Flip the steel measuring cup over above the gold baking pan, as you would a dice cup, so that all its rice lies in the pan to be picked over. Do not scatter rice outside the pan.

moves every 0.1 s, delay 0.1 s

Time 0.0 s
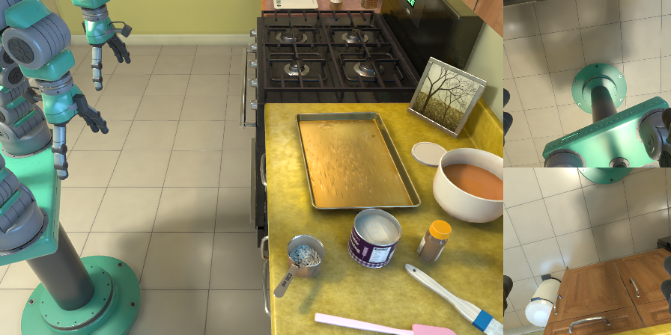C543 R412629405500600500520500598126t500425646i512574647m488574647e351562420 L406629486500600500480500402126t500575645i512426647m488426647e348568508

hold
R503501500500502500500t500505500i500495500m500495500
R508502501500505500500
R518504502500512500500
R528507503500519499500t500503501i500498501m500498501
R540509504500527498500t500514504i500490503m500490503
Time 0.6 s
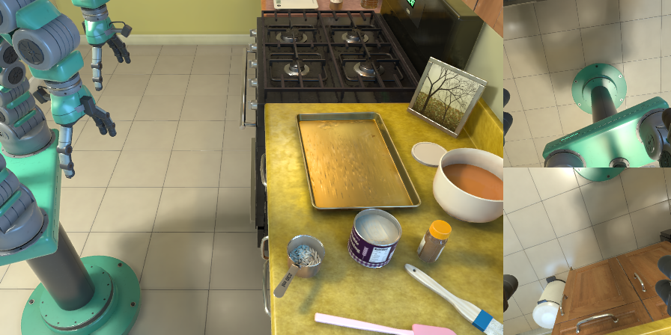C543 R417631405500600500532500595121t500430646i512569647m488569647e355562421 L406629486500600500480500402126t500575645i512426647m488426647e348568508

R549511504500535497500t500502500i500498500m500498500
R556514505500541496500t500510502i500491501m500491501
R559516505500545494500t500517502i500486502m500486502
R560516505501547492500t500500499i500501499m500501499
R559516505501548491500t500490497i500508498m500508498
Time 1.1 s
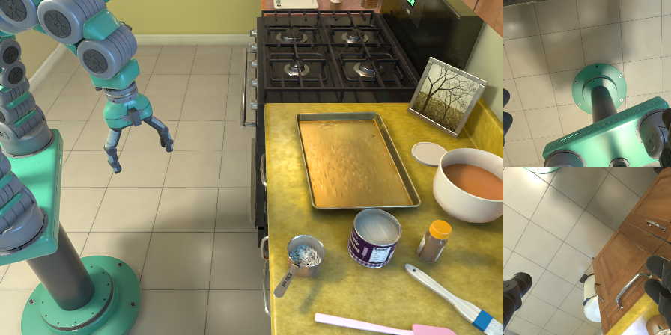C543 R447638408507600498589495546091t500447649i512556650m488556650e382570424 L406629486500600500480500402126t500575645i512426647m488426647e347568508

R558516504502549490500
R559517504502550488500
R556517503503550487500
R554518504503549485500
R551516503503549483500
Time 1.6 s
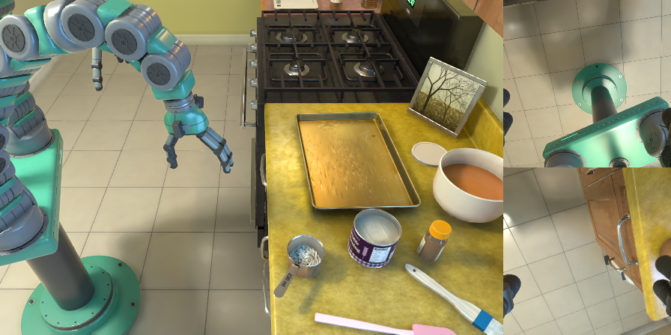C543 R474646409518598491593480468117t500432646i512567647m488567647e398578426 L406629486500600500480500402126t500575645i512426647m488426647e347568508

R548516503504549482500
R546518501504548480500
R543518501504546479500
R540515501503543478500
R537515500502541478500
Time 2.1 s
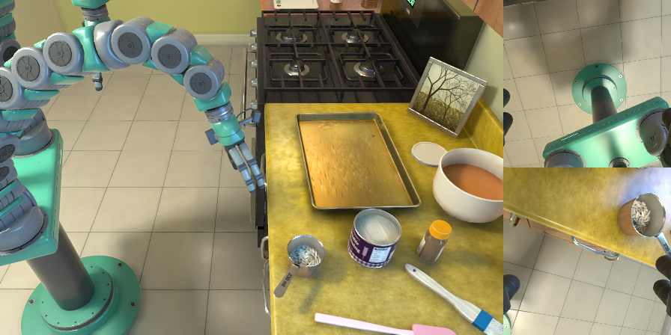C543 R501655410535589471519463409118t500432646i512567647m488567647e413594434 L405629486500600500480500402126t500575645i512426647m488426647e348568508

R534517500501540477500
R531518499500538475500e519539514
R528515499499536474500e521540513
R523516497498531478500e521537510
R517512499497524482500e520533509
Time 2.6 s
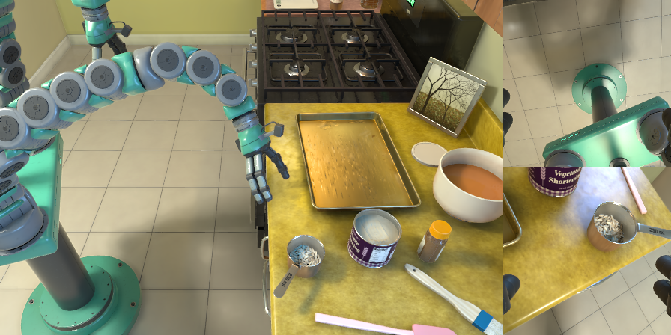C543 R515663409541574448451470418118t500432646i512567647m488567647e422609439 L406629487500600500480500402126t500575645i512426647m488426647e347568508

R514510498496520484500
R513508499496519484500 L500500500
R513512498494519484500
R511511497492519484500
R511512496491519485500
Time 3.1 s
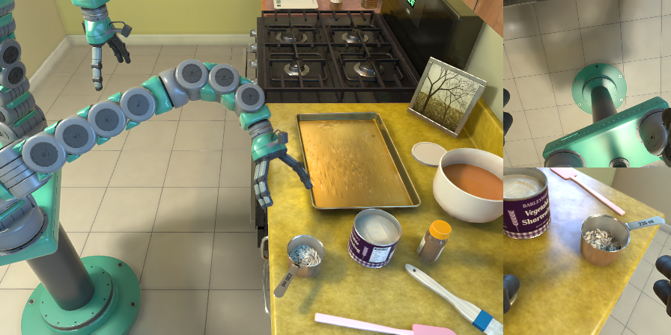C543 R523668408537556426417485447118t500432646i512567647m488567647e436631445 L405629486500600500480500402126t500575645i512426647m488426647e347568508

R510512495491519486500
R508511498490516488500
R505509498490513490500e523543520
R504508497490511492500e521546518
R503509496491511494500e521546519
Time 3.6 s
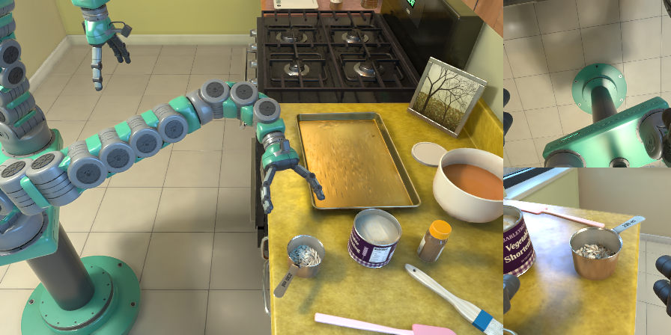C543 R526673405525538411404497471118t500432646i512567647m488567647e447648453 L405629486500600500480500402126t500575645i512426647m488426647e347568508

R502507497491510495500e519538520
R502506498492507497500e514528518
R501504499495504499500e508516511
hold
hold
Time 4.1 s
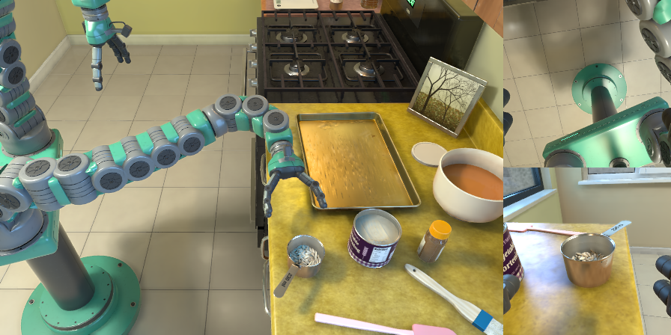C543 R527675404515526405401500484118t500432646i512567647m488567647e455665461 L406629486500600500480500402126t500575645i512426647m488426647e348568508

R500499500
hold
Rt500501500
R501502497t500506500i500495500m500495500
R502506492i500490500m500490500e502512493
R503513484i500496500m500496500e504528488
R504520474500500500500t500502500i500496500m500496500e507543484
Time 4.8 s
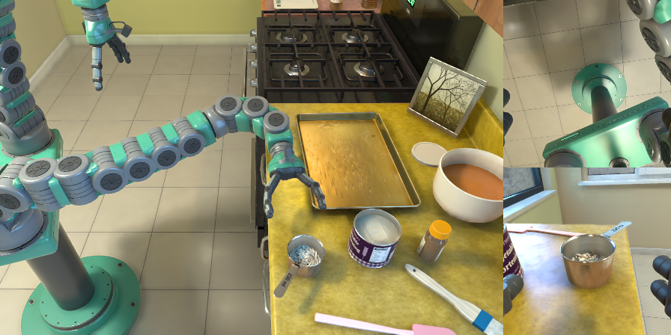C543 R527676403516526405401500484109t500436646i512562647m488562647e455667460 L406629486500600500480500402126t500575645i512426647m488426647e348568508

R505523468i500498500m500498500e507544482
R505521464t500502500e506534478
R505514466499500499500t500503500e505521478
R504512470t500504500i500497500m500497500e504514480
R504507477t500513501i500490501m500490501
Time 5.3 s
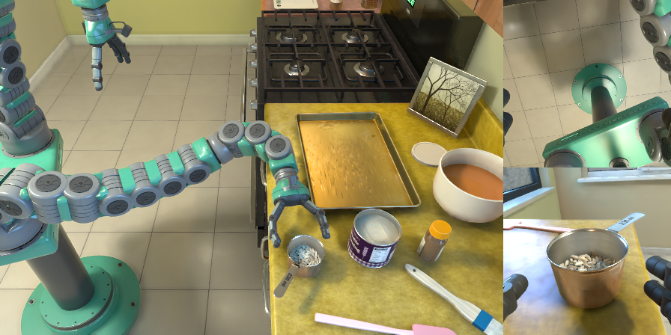C543 R530686385515526405401500484101t500440646i512558647m488558647e459686448 L406629486500600500480500402126t500575645i512426647m488426647e348568508

R503503481t500501500i500499500m500499500
R503501487t500510500i500493500m500493500
R502500493t500494499i500505499m500505499
R501500497
hold
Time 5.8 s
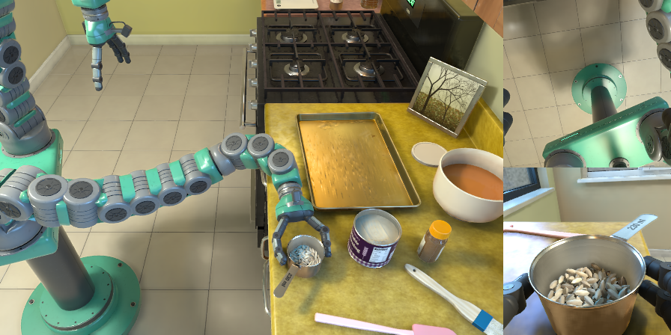C543 R531688378516526405401500484087t500448646i512552647m488552647e460687444 L406629486500600500480500402126t500575645i512426647m488426647e348568508

hold
Rt500501500i500499500m500499500
Rt500510500i500493500m500493500
Rt500514500i500488500m500488500
Rt500511500i500488500m500488500
Rt500506500i500488500m500488500
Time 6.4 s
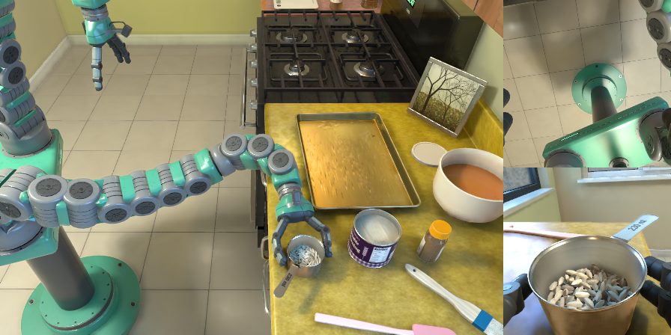C543 R531688378516526405401500484081t500451646i512549647m488549647e460687444 L406629486500600500480500402126t500575645i512426647m488426647e348568508

Rt500493500i500499500m500499500
Rt500509500i500490500m500491500
Rt500525497i500481498m500482498
Rt500535494i500473496m500473496
R500497500
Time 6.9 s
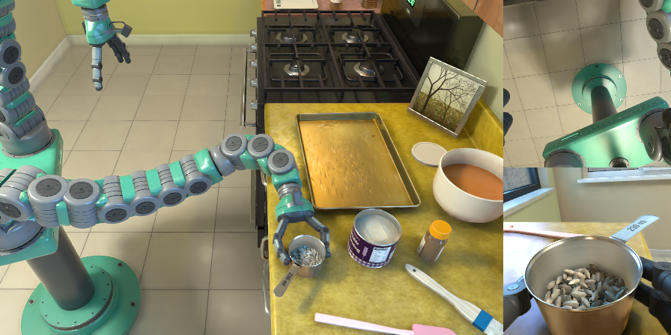C543 R531688378516526405401500484076t500451646i512545647m488544647e460687444 L406629486500600500480500402126t500575645i512426647m488426647e348568508

R500491500t500537492i500468494m500469494
R500482500t500537492
R500474500m500469494
R500472500
R500476500e502482503
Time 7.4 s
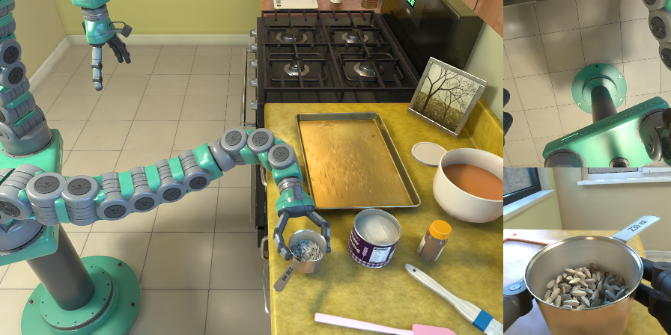C543 R531679378516526405401501484074t500452645i512544646m488543646e460679444 L406629486500600500480500402126t500575645i512426647m488426647e348568508

R500483500e503491505
R500492501
hold
hold
hold
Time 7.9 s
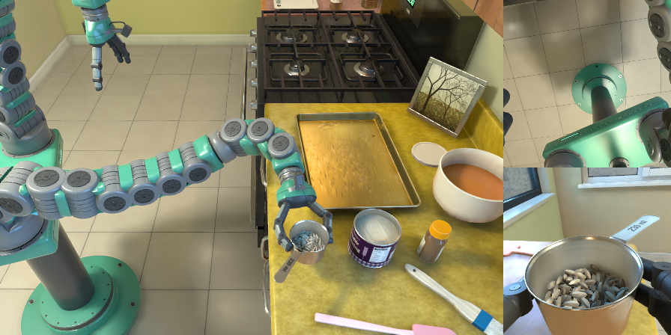C543 R531674378516526405401500484074t500452645i512544646m488543646e461677445 L406629486500600500480500402126t500575645i512426647m488426647e348568508

R500499501
R503497505500498500500
R506495512500495500500
R512492523500490501500
R518489535500485500500
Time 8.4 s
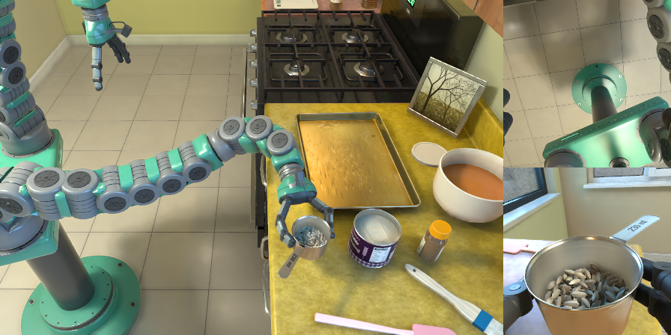C543 R533673381520526406402500479074t500452645i512544646m488543646e460677446 L406629486500600500480500402126t500575645i512426647m488426647e348568508

R523489545500481500500
R527492551500478500500e487502514
R529494553500477500500e487501511
R529496553500477500500e489501509
R529498554500477500500e490503508
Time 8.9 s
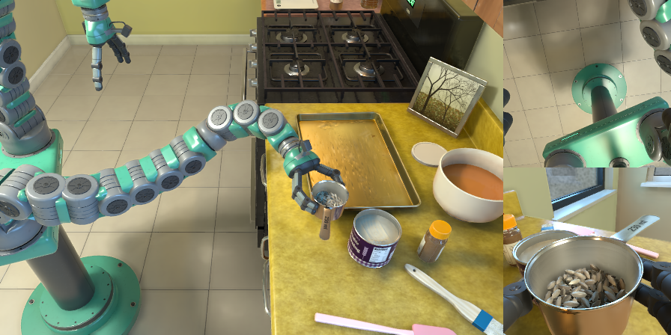C543 R547668406552526419416500446074t500452645i512544646m488543646e455677453 L406629486500600500480500402126t500575645i512426647m488426647e348568508

R529501553500476500500e492503504
R530503555499475501500e493501501
R530505553496475503500e495498496
R530507553488473507500e496489488
R528509550478471512500e498486486
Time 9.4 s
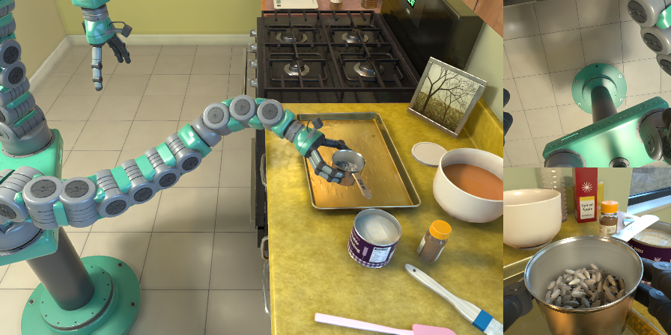C543 R563669435580526446445494416074t500452645i512544646m488543646e452677456 L406629486500600500480500402126t500575645i512426647m488426647e348568508

R524512542467470517500e501495490
R520510535458471518500e503502494
R516511525451474517500e503506494
R511508517449478514500e501506494
R506505510453483511500e498499492
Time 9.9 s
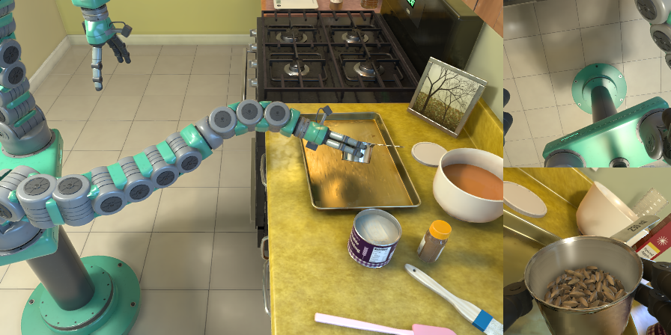C543 R574674455593524472501422437074t500452645i512544646m488543646e453674452 L406629486500600500480500402126t500575645i512426647m488426647e348568508

R502502504459488508500e495484490
R501501501462491506500e493471491
R500500499461492506500
R500498500459492506500e494473502
R499494498455493506500
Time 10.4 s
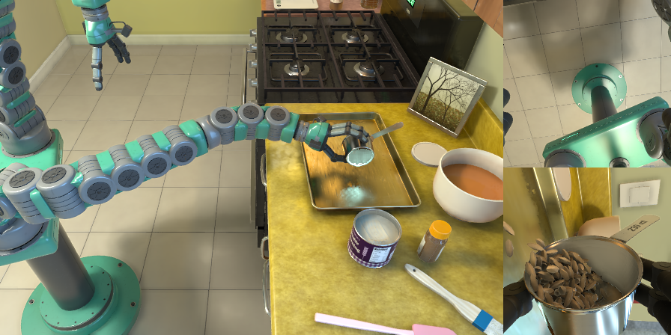C543 R575674456595515474517402508074t500452645i512544646m488543646e450663450 L405629486500600500480500402126t500575645i512426647m488426647e348568508

R500492499451494506500
R500490500447495507500
R500488500445497508500
R499488500446498509500
R499493501449499510500
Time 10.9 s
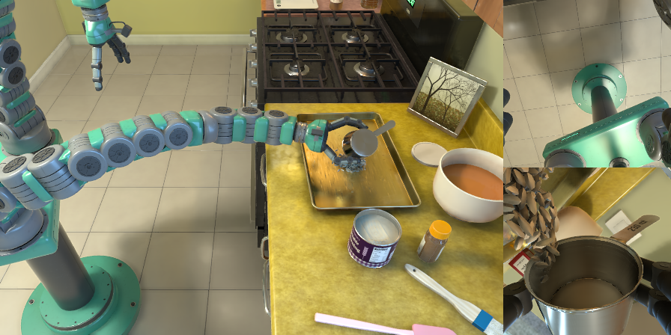C543 R575669456596502474524452585074t500452645i512544646m488543646e448654455 L406629486500600500480500402126t500575645i512426647m488426647e348568508

R500494501457500509500
R500497501470500507500
R500498500483500505500
hold
hold
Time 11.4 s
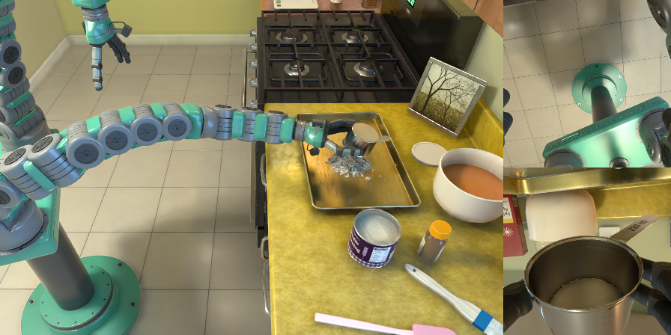C543 R575667456597500474526500597074t500452645i512544646m488543646e448651458 L406629486500600500480500402126t500575645i512426647m488426647e348568508

hold
R500501501
hold
hold
R500500500506500498500
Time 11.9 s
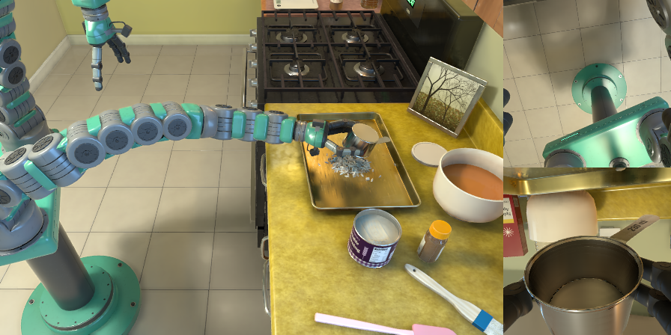C543 R575667456597500474526500597074t500452645i512544646m488543646e448651458 L406629486500600500480500402126t500575645i512426647m488426647e348568508

R500500500513501496500
R500500499525501494500
R500498499535500492500
R499497498541500491500
R497497494543501492500e496496491
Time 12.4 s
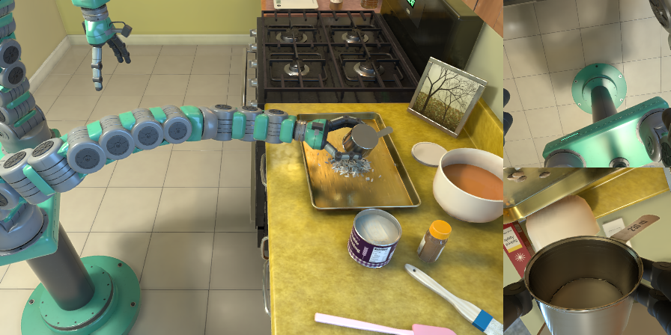C543 R575667456596502473524452584074t500452645i512544646m488543646e448653456 L406629486500600500480500402126t500575645i512426647m488426647e348568508

R493497487545503493500
R489495480545505493500
R484496471545510493500
R480496465545514492500
R478496460544520489500
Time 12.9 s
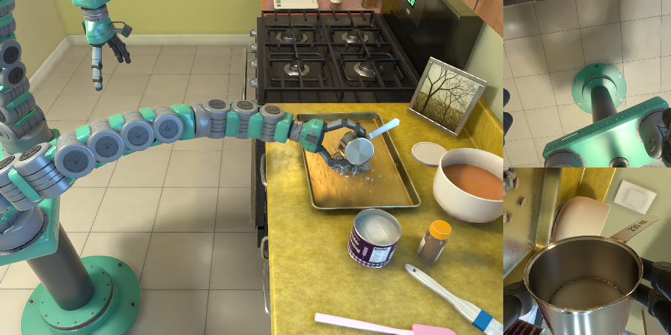C543 R569666446594512468521406527074t500452645i512544646m488543646e444648451 L406629486500600500480500402126t500575645i512426647m488426647e348568508

R477496457542525487500e496498492
R478499461538527486500e502504497
R481499465533528485500e508514497
R483499467529527484500
R484502468526527483500
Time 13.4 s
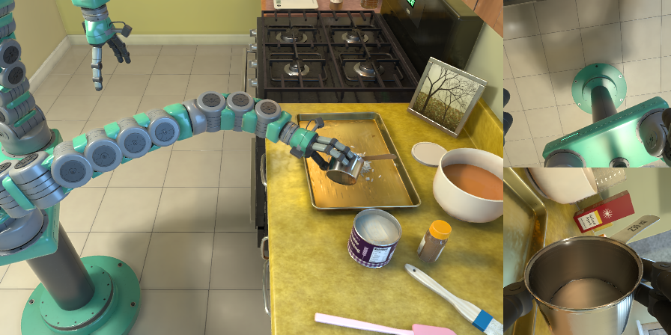C543 R558665426578522441492410456074t500452645i512544646m488543646e442648447 L406629486500600500480500402126t500575645i512426647m488426647e348568508

R484501469523527481500
R484503468521528479500
R482504464520531475500e521524517
R480505463520533472500e521508517
R481502466516530472500e519507515
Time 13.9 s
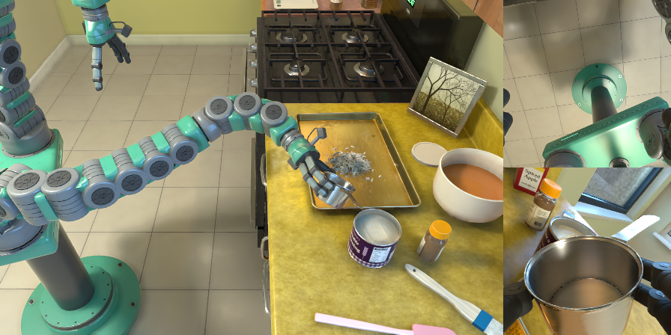C543 R549666408553526419438448442074t500452645i512544646m488543646e451663449 L406629486500600500480500402126t500575645i512426647m488426647e348568508

R482504469511526474500e518514514
R484506470508524477500e516511513
R481509466507523479500
R477511462505521482500
R479516465502516489500
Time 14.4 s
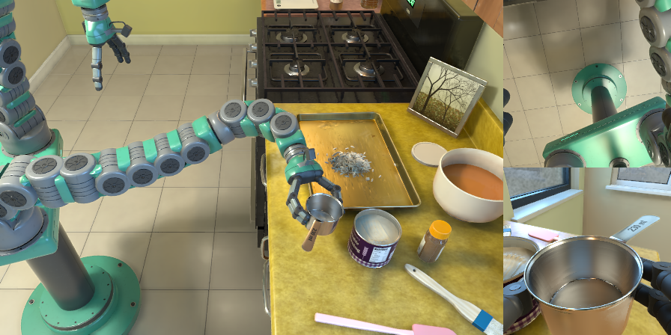C543 R538670388524527407403496474074t500452645i512544646m488543646e461669453 L406629486500600500480500402126t500575645i512426647m488426647e348568508

R484518473500509496500
R487520479499505499500 L500500500
R490525484499503500500
R494525490
R497523495 L500500500
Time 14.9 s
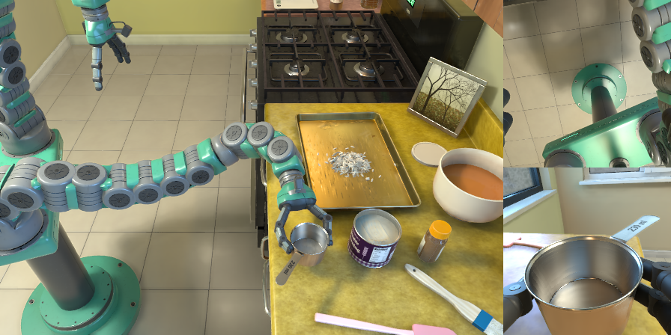C543 R532681378516527405401500483074t500452645i512544646m488543646e462687450 L406629486500600500480500402126t500575645i512426647m488426647e348568508

R499518498
R500514500
R500509500
R500505500
hold
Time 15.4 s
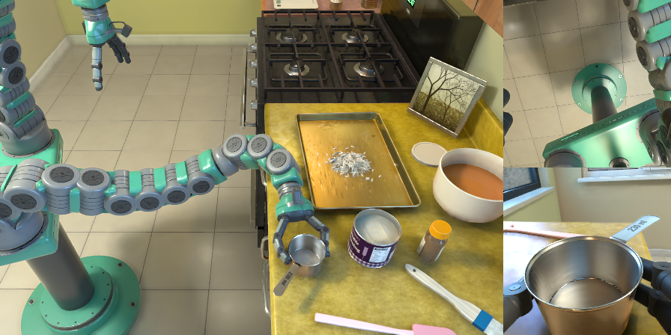C543 R531688378516526405401500484074t500452645i512544646m488543646e462693450 L406629486500600500480500402126t500575645i512426647m488426647e348568508

hold
Rt500531495i500474496m500475496
R500500501t500512499i500490499m500490499
Rt500499500i500501500m500501500
R500500502t500499500
Rt500499500i500502500m500502500
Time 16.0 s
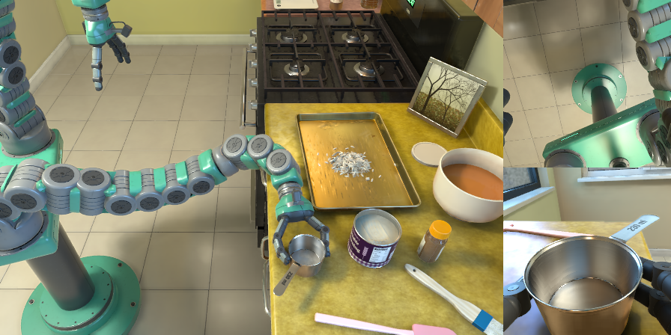C543 R531688378516526405401500484078t500450645i512545646m488545646e462693450 L406629486500600500480500402126t500575645i512426647m488426647e348568508

R500500502t500499500i500502500m500502500
Rt500496500i500506500m500506500
R500500503t500490500i500511500m500512500
R499499506t500485500i500515500m500516500
R498498512t500483500i500517500m500518500
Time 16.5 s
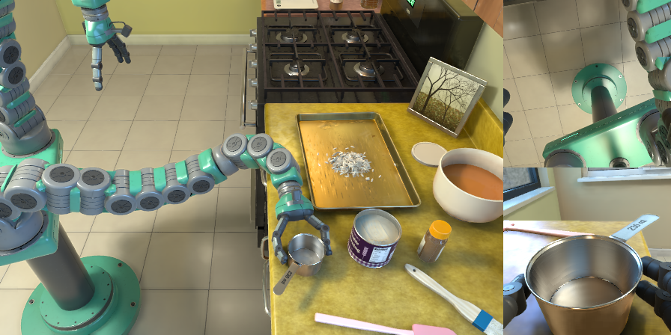C543 R531688379516526405401500484092t500443645i512553647m488553647e462693451 L406629486500600500480500402126t500575645i512426647m488426647e348568508

R496495521t500486501i500517500m500518500
R495492531i500512500
R493486538t500495500i500507500m500507500
R493482542
R494480539
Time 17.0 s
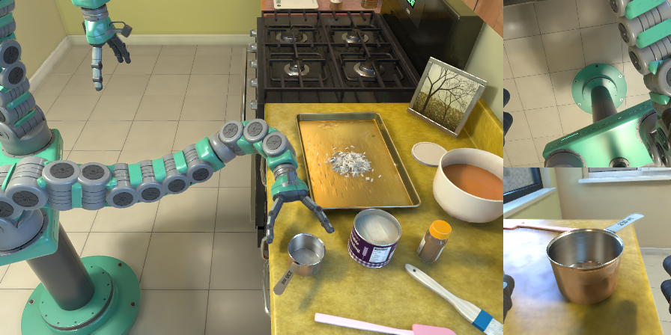C543 R529683394516526405401500483126t500426646i512574647m488574647e460691460 L406629486500600500480500402126t500575645i512426647m488426647e348568508

R495481533
R496484522
R497489513
R499496505
hold
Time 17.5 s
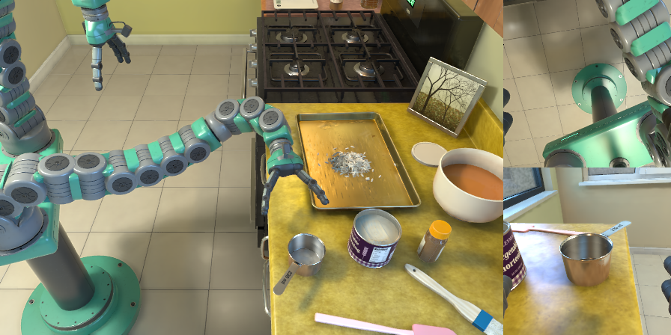C543 R527675407516526405401500484126t500425646i512574647m488574647e457680470 L406629486500600500480500402126t500575645i512426647m488426647e348568508

hold
hold
R500500500
hold
hold
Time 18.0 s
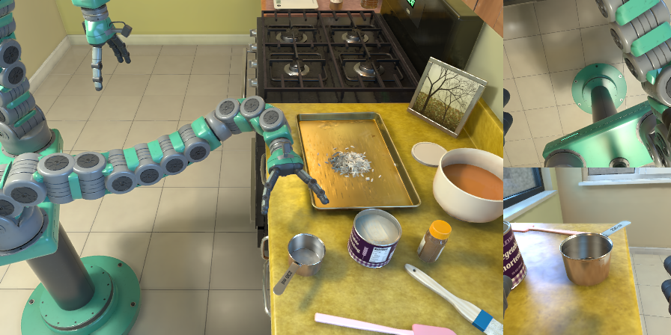C543 R527675407516526405401500484126t500425646i512574647m488574647e457680470 L406629486500600500480500402126t500575645i512426647m488426647e348568508

hold
hold
hold
hold
hold
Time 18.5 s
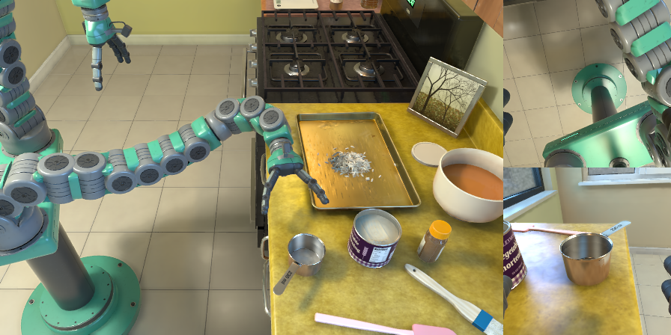C543 R527675407516526405401500484126t500425646i512574647m488574647e457680470 L406629486500600500480500402126t500575645i512426647m488426647e348568508

done
